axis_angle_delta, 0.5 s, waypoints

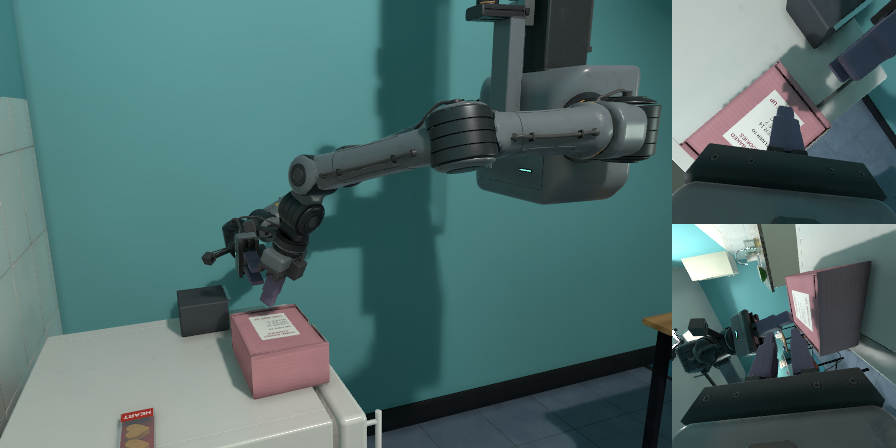R 637 -126 1001, -7 98 -20, 1 -20 -98, 22. L 628 -32 978, 29 -30 -91, -72 -70 0, 0. Camera 782 931 1355, -29 -93 -22, -95 30 -2

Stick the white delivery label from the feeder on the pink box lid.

right position: 0.0 0.0 0.0; rotation: -0.02 0.97 0.23 0.1; gripper: 6.0
left position: -6.0 2.9 6.5; rotation: -0.38 -0.79 -0.48 0.1; gripper: 6.0
